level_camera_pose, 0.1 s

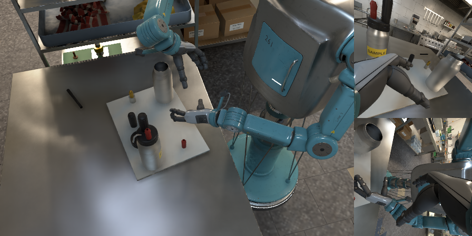R 30 725 696, 36 85 -39, 52 16 84, 96, tips 15 -12 123, 23 106 124, 6 106 125. L 5 939 738, -31 47 82, 92 -5 38, 96, tips 15 12 123, 21 -106 124, 4 -106 125. Base. Camera 1888, -3 81 59, 100 3 0
R508681424536585461552516584096t500500500i500500500m500500500 L501735434469547582592495538096t500500500i500500500m500500500 B500500500

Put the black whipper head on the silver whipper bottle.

R499686428532588465574500567096 L491734443471545584594498533096
